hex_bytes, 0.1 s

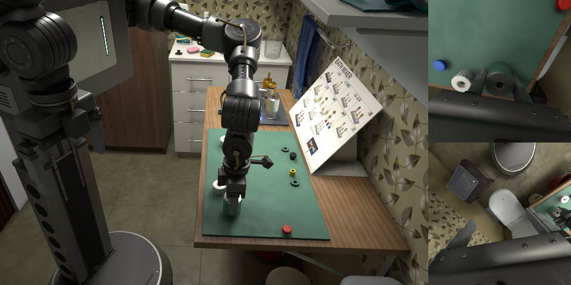R -229 351 416, 0 100 0, 44 0 90, 110. L 74 639 615, 0 100 0, 0 0 -100, 50. Base. Camera 1561, 2 58 82, 100 -4 0

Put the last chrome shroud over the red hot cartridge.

80080080080080080000083778F7C08008008009FF800800800
